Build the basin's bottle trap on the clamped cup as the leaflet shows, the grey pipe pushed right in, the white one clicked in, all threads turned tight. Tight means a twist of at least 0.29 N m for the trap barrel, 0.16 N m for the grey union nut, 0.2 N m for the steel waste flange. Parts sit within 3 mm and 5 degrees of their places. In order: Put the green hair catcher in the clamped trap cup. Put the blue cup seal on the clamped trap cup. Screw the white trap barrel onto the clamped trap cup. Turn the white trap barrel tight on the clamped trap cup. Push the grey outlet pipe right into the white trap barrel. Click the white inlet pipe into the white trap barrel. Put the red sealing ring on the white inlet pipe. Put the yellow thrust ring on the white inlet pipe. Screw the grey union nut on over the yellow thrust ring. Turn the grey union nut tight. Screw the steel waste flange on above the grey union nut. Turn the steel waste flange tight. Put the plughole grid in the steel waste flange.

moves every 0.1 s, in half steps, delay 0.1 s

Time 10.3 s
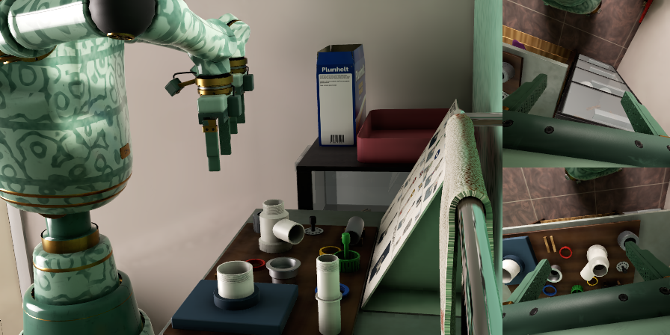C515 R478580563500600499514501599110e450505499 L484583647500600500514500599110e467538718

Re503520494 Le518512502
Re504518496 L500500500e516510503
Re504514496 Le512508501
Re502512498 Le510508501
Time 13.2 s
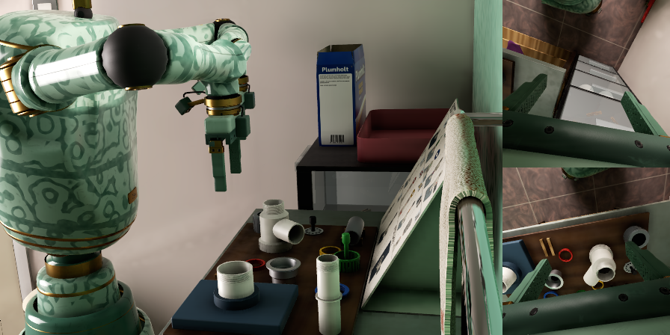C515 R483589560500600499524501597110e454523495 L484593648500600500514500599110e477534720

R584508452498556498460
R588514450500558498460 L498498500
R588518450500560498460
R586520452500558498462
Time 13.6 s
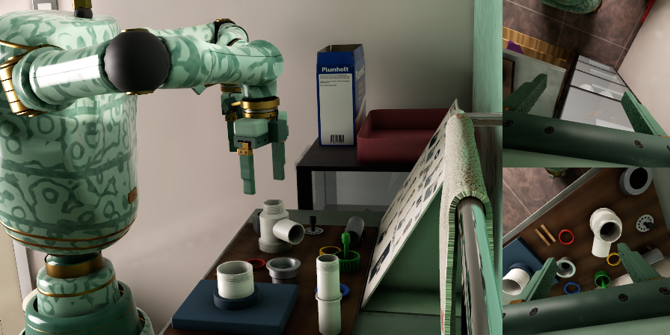C515 R500590551500600499561501580074e454525496 L484593648500600500514500599110e477534720

R586524452500558498500
R586526452498558498500
R582530454498556498500
R573532461500546498500
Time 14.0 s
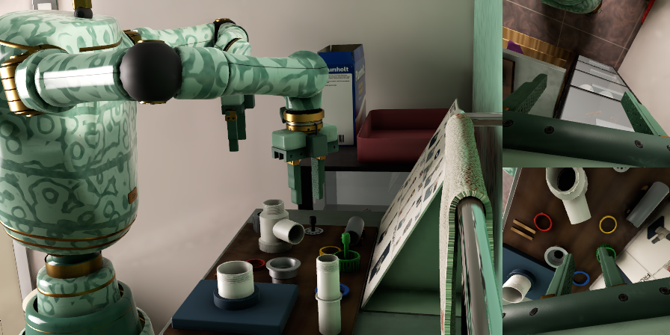C515 R519595541500600499588501547036e459530500 L484593648500600500514500599110e477534720

R561534466500534498500
R540528476498520498500
R521518488498508498500
R510508497500502498500
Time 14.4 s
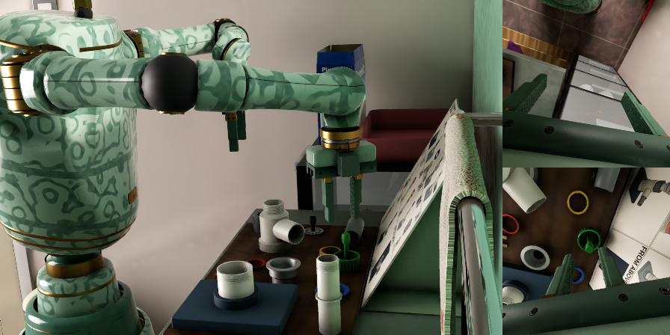C515 R531602533500600499598501522036e465535507 L484593647500600500514500599110e477534720

R502502500
hold
hold
hold
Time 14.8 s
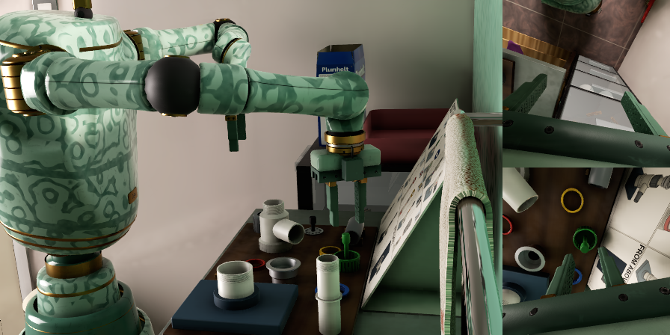C515 R533603533500600499598500521036e465536508 L484593648500600500514500599110e477534720

hold
hold
hold
R498498500
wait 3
R498508502
R496518502
R496532502
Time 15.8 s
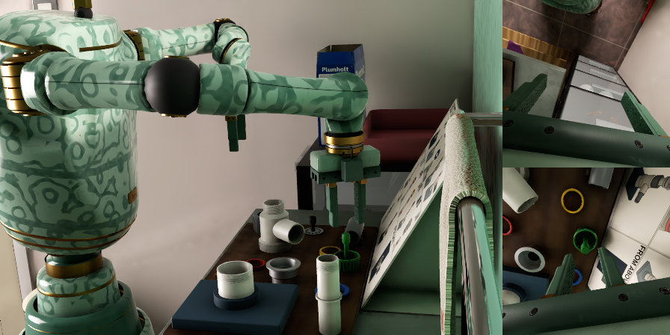C515 R532604533500600499598500521036e465536508 L484593648500600500514500599110e477534720

R496538500
R498534500
R500518500
R498508502
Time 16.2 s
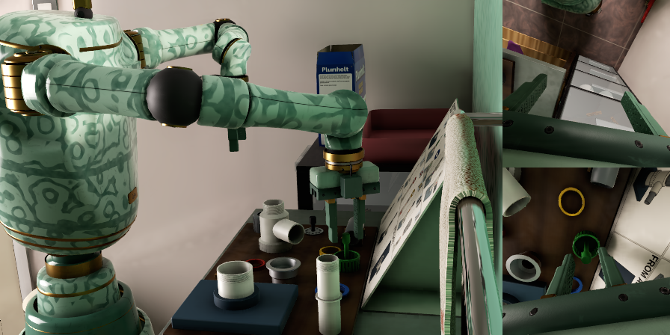C515 R532611533500600499598500521036e466540509 L484593647500600500514500599110e477534720

hold
R500498500
hold
R500498500500500500474
hold
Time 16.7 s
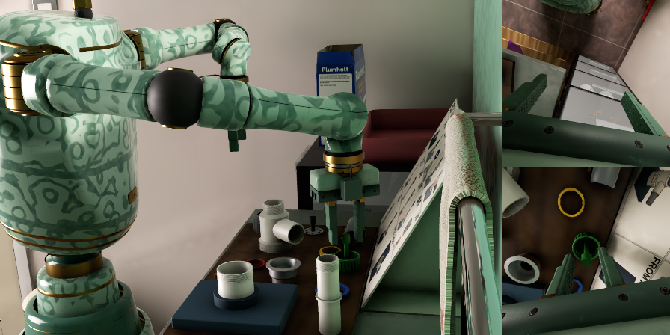C515 R532611533500600499598500521024e466541509 L484593648500600500514500599110e477534720

hold
R498498500500500500496
hold
R496490496500500498496
R491480493
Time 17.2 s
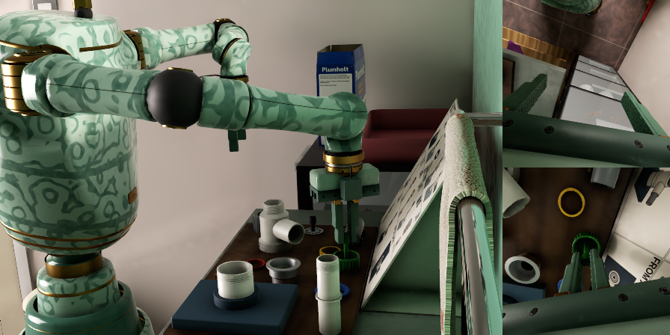C515 R532611533500600499598500521013e466541509 L484593648500600500514500599110e477534720

R474464482500500500500
R457452472
R440444457
R429446446
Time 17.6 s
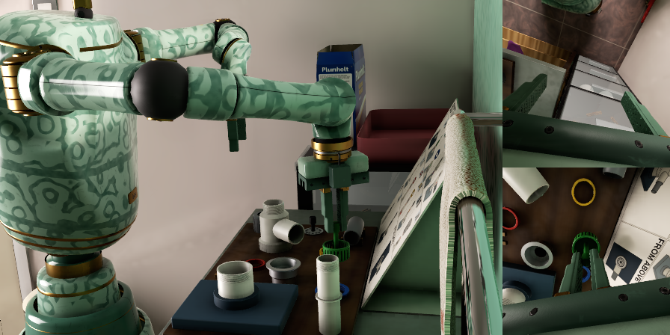C515 R524602527501600499598499521013e458534498 L484593648500600500514500599110e477534720

R420450441
R418454441
R416458441
R414460438
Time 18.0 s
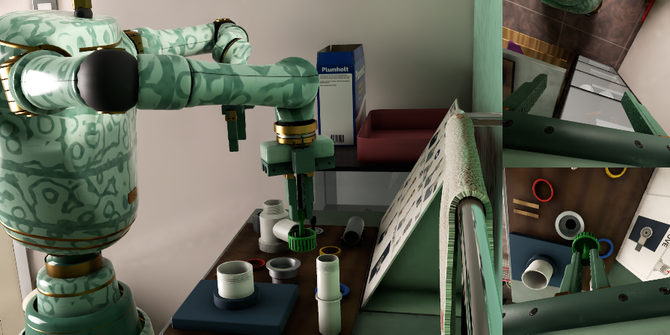C515 R509593517501600499598499521013e446530488 L484593648500600500514500599110e477534720

R416470437
R416478439
R425494445498500502500
R435508454
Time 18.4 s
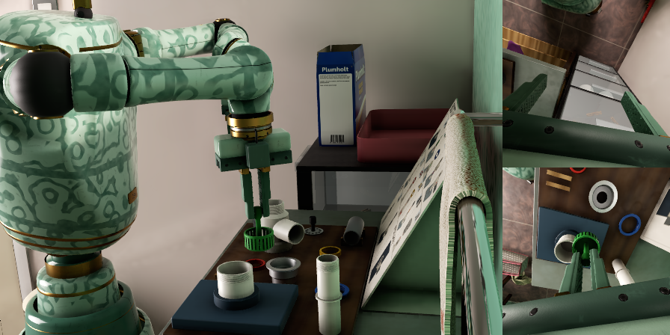C515 R492588504501600499598499521013e426528477 L484593647500600500514500599110e477534720

R455516468 L500500500
R476514482
R491508493
hold
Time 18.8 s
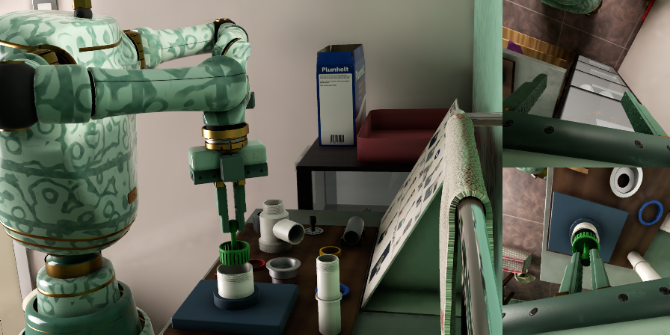C515 R484591498500600498598500521013e416531474 L484593647500600500514500599110e477534720

R498500500
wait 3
R498502500
R498506502502500500500
R498510502
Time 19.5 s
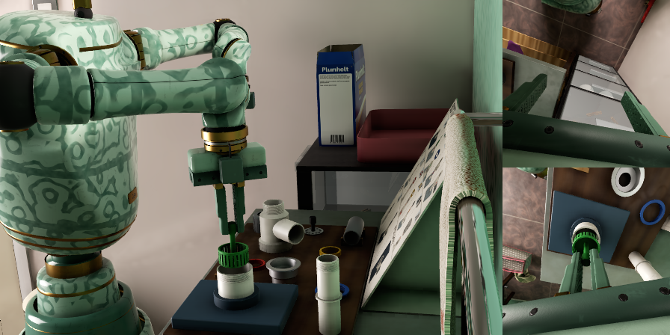C515 R484591498500600498598500521013e415531474 L484593647500600500514500599110e477534720

R498520500
R498530500
R500542500
R500548500
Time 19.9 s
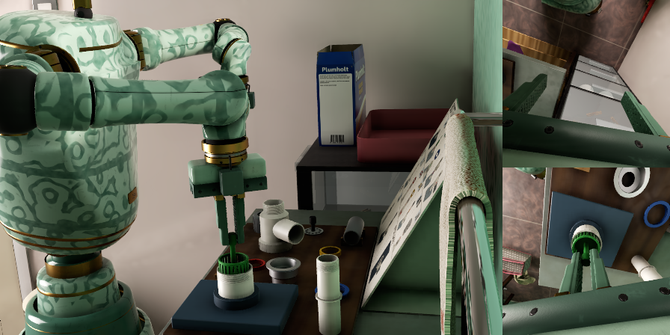C515 R484598498500600499598500521013e416533474 L484593647500600500514500599110e477534720

R498546500
R498534500
R500520500
R500510500
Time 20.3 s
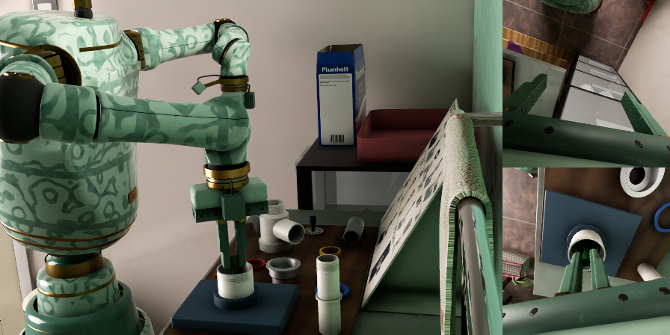C515 R484606498500600499598500521013e417535474 L484593647500600500514500599110e477534720

hold
hold
R498502500502500500514
hold
hold
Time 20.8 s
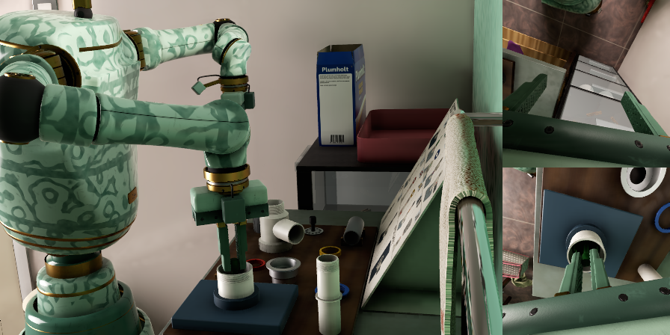C515 R484606498501600500598499521013e417535474 L484593647500600500514500599110e477534720

hold
R498496500
R498486500
R500464502500504502500
R504438504500508500500
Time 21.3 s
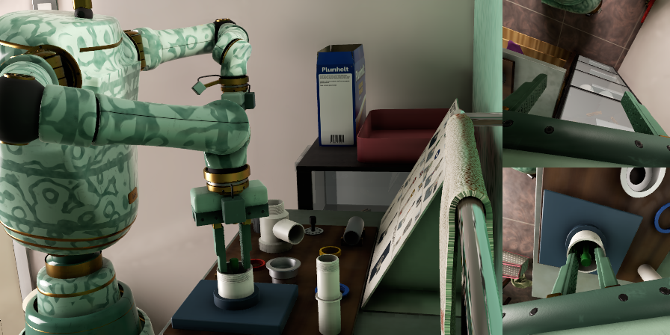C515 R484606498501600500598499521026e416535474 L484593647500600500514500599110e477534720

R517438506500522500500
R537456509500546500500
R555484513500570502500
R572510517500590500500e572498523
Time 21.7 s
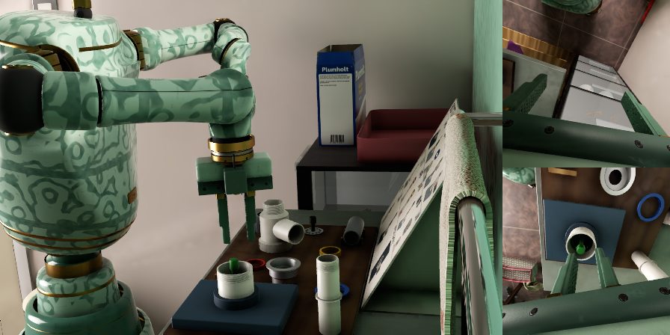C515 R488594499501600500600499503027e419532475 L484593647500600500514500599110e477534720

R578530521500600500540e581508531
R580538521500604498540e580516535
R574544521500604498538
R572548519498604498500
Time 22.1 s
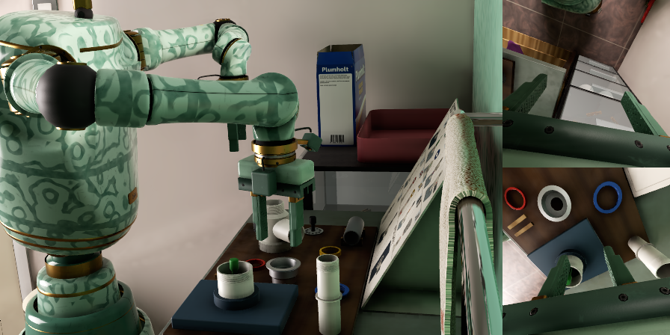C515 R504599503500600500578500437065e435533481 L484593647500600500514500599110e477534720

R570552518498596498500
R562554514500582498500
R545546510500560498500
R527532506500534498500
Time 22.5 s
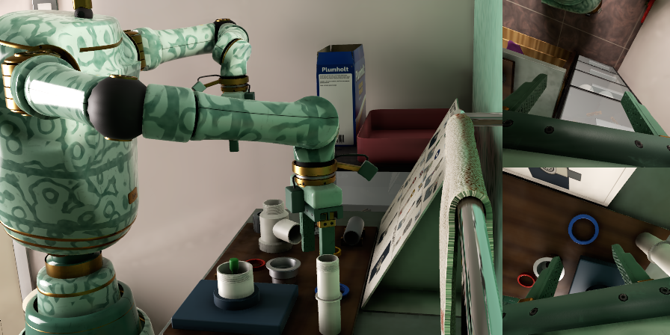C515 R518609507499600500520500402073e449541490 L484593647500600500514500599110e477534720

R512518503500514498500
R504508502
hold
hold
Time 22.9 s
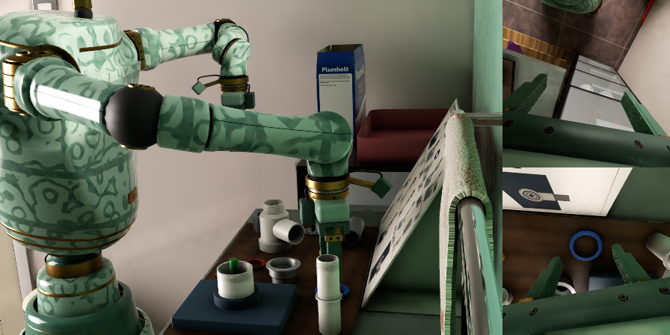C515 R522614508500600500504500400073e453544493 L484593647500600500514500599110e477534720

R498510500
R500522500498500500500
R500534500
R500542502
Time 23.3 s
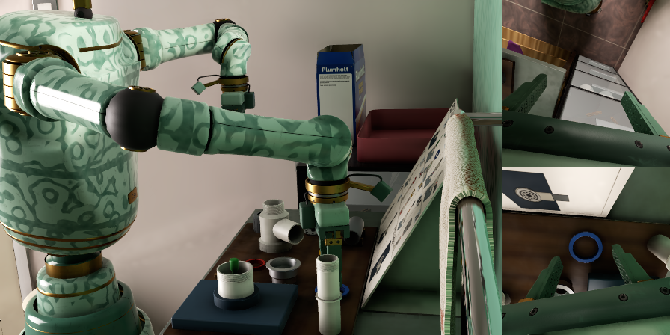C515 R523617508500600499504499400073e453546494 L484593647500600500514500599110e477534720

R498534502
R498520500
hold
R500502500
